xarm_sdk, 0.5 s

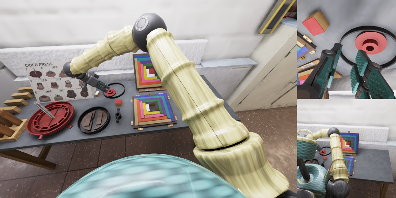R 756 229 836, 26 -46 -85, 81 58 -7, 28. Base. Camera 129 -11 1348, 68 -9 -73, -13 -99 0
arm.set_servo_cartesian([755.8, 228.9, 836.1, -175.2, 31.5, 128.2])
arm.set_gripper_position(210)
base.move(0.0, 0.0, 0.0)

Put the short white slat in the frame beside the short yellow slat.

arm.set_servo_cartesian([783.7, 281.3, 833.0, -177.9, 36.7, 149.0])
